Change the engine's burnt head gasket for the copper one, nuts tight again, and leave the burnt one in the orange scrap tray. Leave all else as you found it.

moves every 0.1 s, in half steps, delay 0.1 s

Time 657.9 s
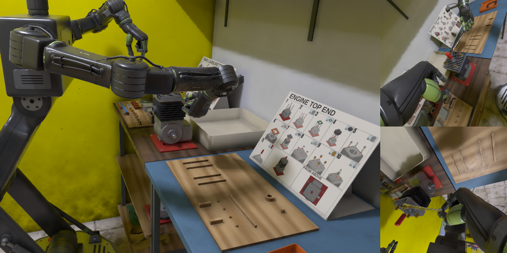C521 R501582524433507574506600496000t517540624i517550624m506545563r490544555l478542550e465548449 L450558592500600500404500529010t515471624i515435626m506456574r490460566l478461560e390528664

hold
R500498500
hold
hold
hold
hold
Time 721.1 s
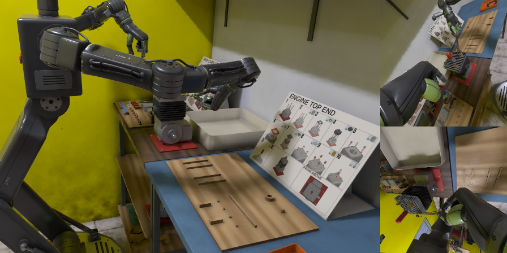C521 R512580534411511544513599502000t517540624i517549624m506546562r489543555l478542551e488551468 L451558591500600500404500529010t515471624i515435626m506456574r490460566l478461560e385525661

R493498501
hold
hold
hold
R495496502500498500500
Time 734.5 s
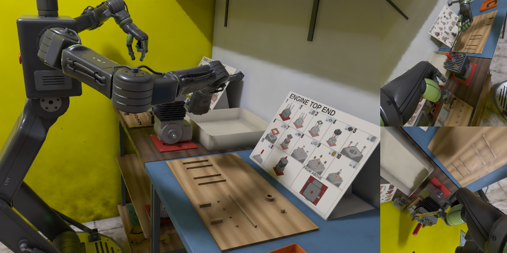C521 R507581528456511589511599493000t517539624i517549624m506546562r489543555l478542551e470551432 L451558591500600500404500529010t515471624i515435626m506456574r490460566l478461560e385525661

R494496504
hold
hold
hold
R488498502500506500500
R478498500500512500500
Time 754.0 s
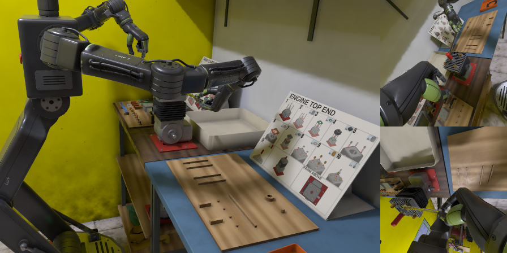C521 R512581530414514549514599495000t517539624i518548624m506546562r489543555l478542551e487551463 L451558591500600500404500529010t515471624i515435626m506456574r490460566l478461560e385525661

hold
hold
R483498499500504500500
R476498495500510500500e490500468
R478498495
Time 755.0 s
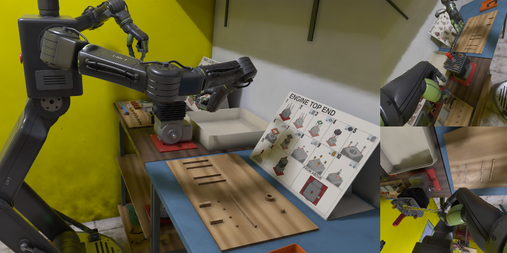C521 R510581529418514555513599494000t517539624i518548624m506546562r489543555l478542551e485551456 L451558591500600500404500529010t515471624i515435626m506456574r490460566l478461560e385525661

R477498497
hold
R488498502500500500500t501541474i507466476
hold
R488498502500498500500
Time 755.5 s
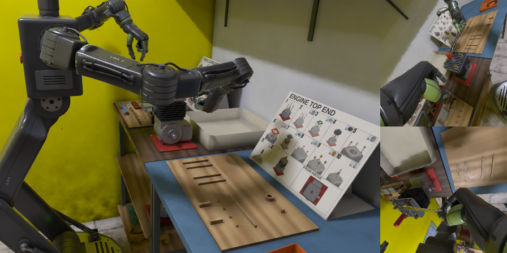C521 R509581528420514558513599494000t517539624i517548624m506546562r489543555l478542551e483552453 L451558591500600500404500529010t515471624i515435626m506456574r490460566l478461560e385525661

R487498501500498500500
R481498499500504500500
R474498496500508500500
R475498498500506500500
hold
hold
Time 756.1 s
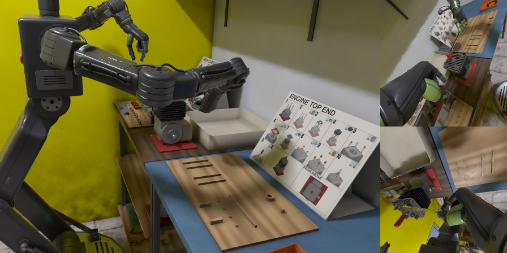C521 R507581528423514563513599493000t517539624i517548624m506546562r489543555l478542551e481552448 L451558591500600500404500529010t515471624i515435626m506456574r490460566l478461560e385525661

R488498502
hold
R480498501502504501500
R473498497502508501500
R475498498500506500500
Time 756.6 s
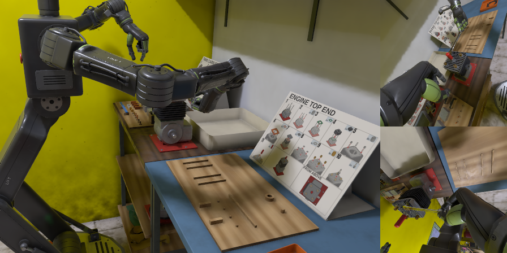C521 R506581527425514565512599493000t517539624i517548624m506546562r489543555l478542551e480552445 L451558591500600500404500529010t515471624i515435626m506456574r490460566l478461560e385525661

hold
hold
hold
R480498501502502501500
R472498499502508501500
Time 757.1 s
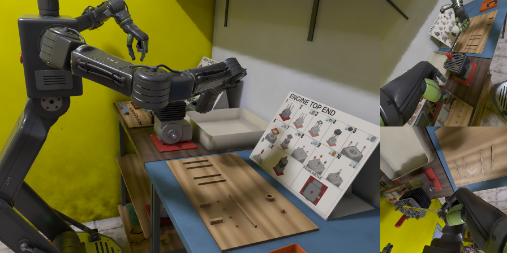C521 R505581527427514567512599493000t517539624i517548624m506546562r489543555l478542551e478552443 L451558591500600500404500529010t515471624i515435626m506456574r490460566l478461560e385525661

R474498500
R480496501500500500500
R486498503
hold
R486498503
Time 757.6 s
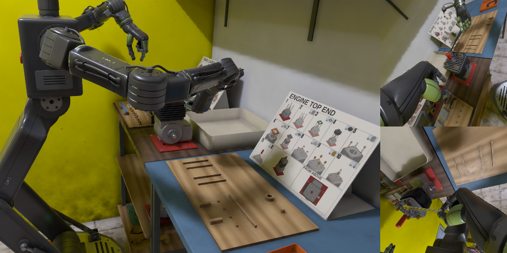C521 R503581527430514570512599492000t517539624i517548624m506546562r489543555l478542551e477552441 L451558591500600500404500529010t515471624i515435626m506456574r490460566l478461560e385525661

R480498502500504500500
R472498499500508500500
R474498500501506503500
hold
R486498503500498500500
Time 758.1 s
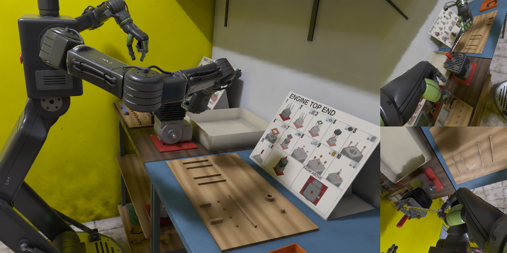C521 R501581526434513574511599492000t517539624i518548624m506546562r489543555l478542551e475552437 L451558591500600500404500529010t515471624i515435626m506456574r490460566l478461560e385525661

hold
R486498503
R478498502500504500500
R471498501500508500500
R473498502502504501500
R481498503502500501500
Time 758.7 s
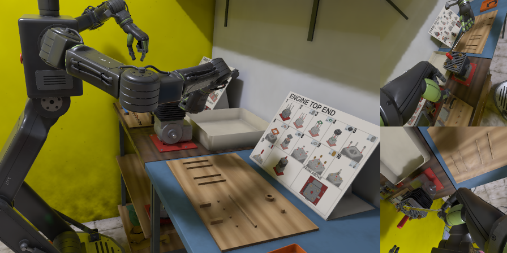C521 R499581526438513577511599491000t517539624i518548624m506546562r489543555l478542551e473551434 L451558591500600500404500529010t515471624i515435626m506456574r490460566l478461560e385525661

hold
hold
R477498503500504500500
R471498503500508500500
R475498503
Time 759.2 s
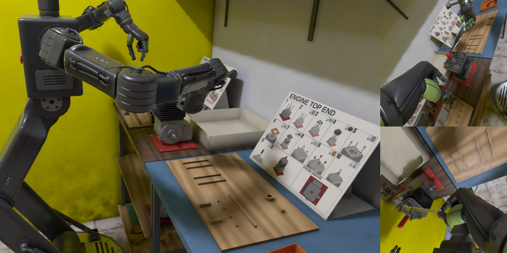C521 R497581526441513580510599491000t517539624i518548624m506546562r489543555l478542551e471551432 L451558591500600500404500529010t515471624i515435626m506456574r490460566l478461560e385525661

R481498503500500500500
Rt502542474i507466477
hold
R483500504502498501500
R477500503502504501500
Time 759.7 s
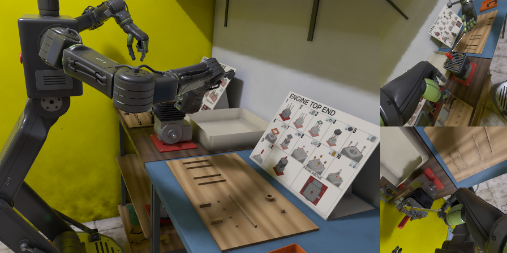C521 R497581526442513580510599491000t517539624i518548624m506546562r489543555l478542551e470551431 L451558591500600500404500529010t515471624i515435626m506456574r490460566l478461560e385525661

R470498505499508502500
hold
R481498505500500500500
hold
hold
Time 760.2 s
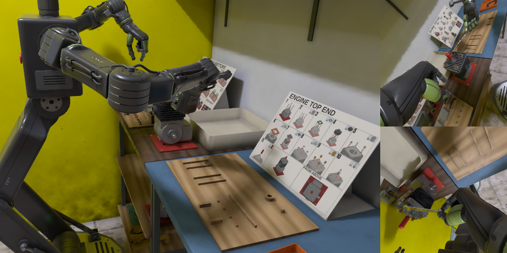C521 R495581526446513583509599490000t517539624i518548624m506546562r489543555l478542551e468550429 L451558591500600500404500529010t515471624i515435626m506456574r490460566l478461560e385525661

R476498505500502500500
R470498505500508500500
R472498506502506501500
hold
hold
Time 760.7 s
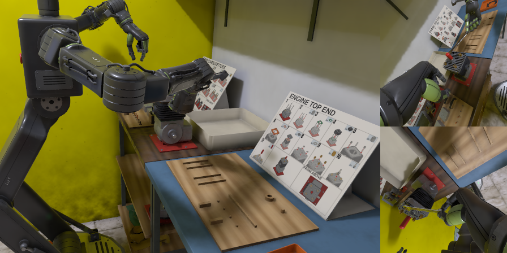C521 R493581526451513586509599490000t517539624i518548624m506546562r489543555l478542551e466549426 L451558591500600500404500529010t515471624i515435626m506456574r490460566l478461560e385525661

hold
R478498506500502500500
R471498507500506500500
R474498506
hold
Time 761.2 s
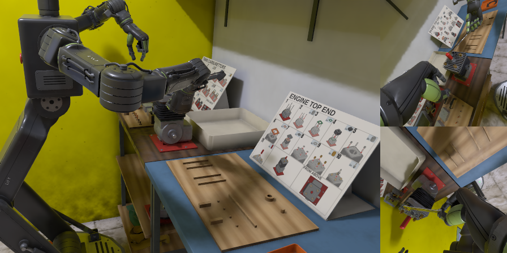C521 R491581526454513588508599490000t517539624i518548624m506546562r489543555l478542551e464548425 L451558591500600500404500529010t515471624i515435626m506456574r490460566l478461560e385525661

hold
hold
R477498508500502500500
R471498507500506500500
R473498508502504501500
hold
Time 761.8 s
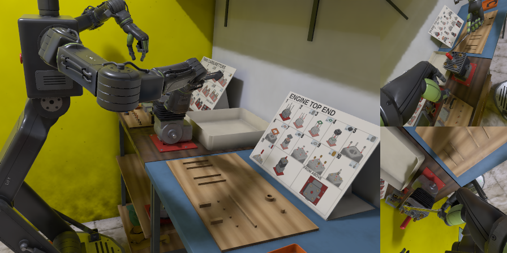C521 R490581527458513590508599489000t517539624i518548624m506546562r489543555l478542551e462547423 L451558591500600500404500529010t515471624i515435626m506456574r490460566l478461560e385525661

hold
hold
R477500508499502502500
R473498508500506500500
R473498508500504500500
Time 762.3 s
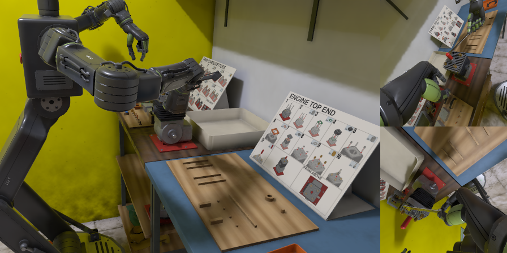C521 R489581527461513591507599489000t517539624i518548624m506546562r489543555l478542551e461547422 L451558591500600500404500529010t515471624i515435626m506456574r490460566l478461560e385525661

hold
hold
hold
R477500508500502500500
R472500510500506500500
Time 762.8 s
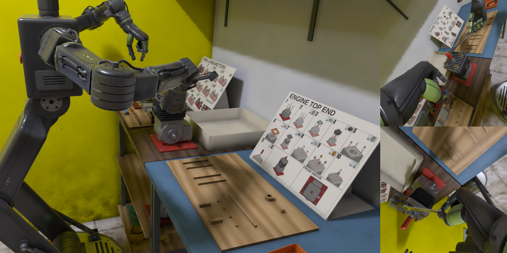C521 R488581527463513592507599489000t517539624i518548624m506546562r489543555l478542551e460546421 L451558591500600500404500529010t515471624i515435626m506456574r490460566l478461560e385525661

R474498511
R479498509
hold
hold
R476500510502502501500
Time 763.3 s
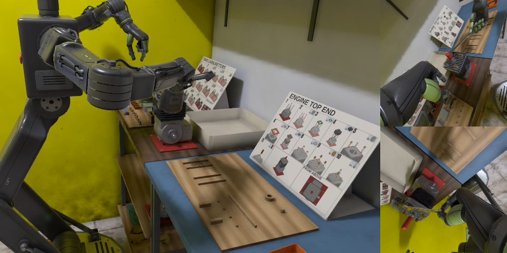C521 R486581527466513593507599488000t517539624i518548624m506546562r489543555l478542551e459546420 L451558591500600500404500529010t515471624i515435626m506456574r490460566l478461560e385525661

R471498512502506501500
R474498511500504500500
hold
hold
hold
R476498510500502500500
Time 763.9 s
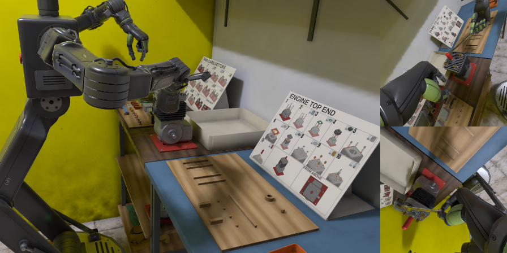C521 R485581528471513595506599488000t517539624i518548624m506546562r489543555l478542551e458545419 L451558591500600500404500529010t515471624i515435626m506456574r490460566l478461560e385525661

R471498512500506500500
R473500513
hold
Rt504540476i508465475
hold
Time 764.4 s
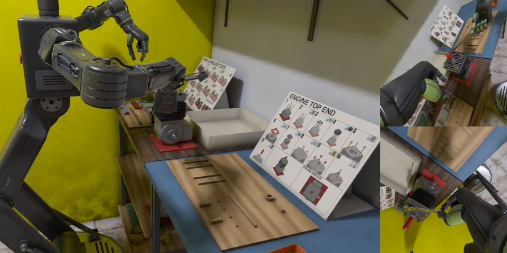C521 R483581528475513596506599488000t518539624i518548624m506546562r489543555l478542551e457544418 L451558591500600500404500529010t515471624i515435626m506456574r490460566l478461560e385525661

R481498509
R489498506500490500500
R498498504500484500500
R506498502501484503500
R508498497502486501500
R505498489500490500500
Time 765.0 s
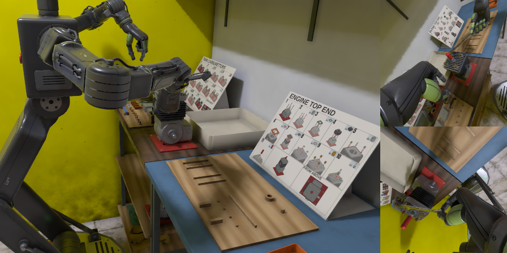C521 R485581528466513593506599489000t518539624i517548624m506546562r489543555l478542551e459546420 L450558591500600500404500529010t515471624i515435626m506456574r490460566l478461560e385525661

R502498479
R504488469498496499500
R507478462498490499500
R506466466496476498500
R498460478492462499500
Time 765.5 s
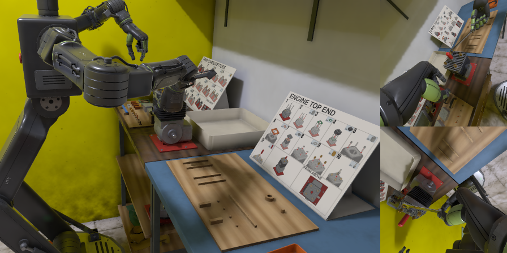C521 R486578521458514590508599488000t518539624i517548624m506546562r489543555l478542551e459545420 L450558591500600500404500529010t515471624i515435626m506456574r490460566l478461560e385525661

R491462505488456497500e552504543
R487468531488454497500
R492480551491458496500
R500496558493466497500
R508508553496476498500
